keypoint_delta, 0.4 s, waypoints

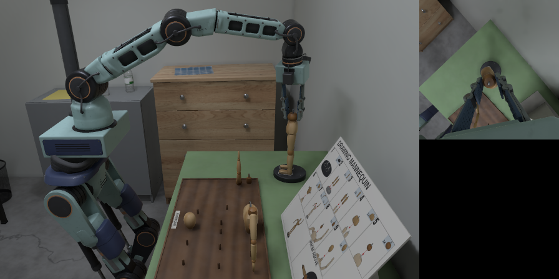R 275 384 1132, 10 98 15, 86 -1 -51, 34. Base. Camera 630, -2 38 92, 100 4 0

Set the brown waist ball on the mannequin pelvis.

R500501500483500510516499490
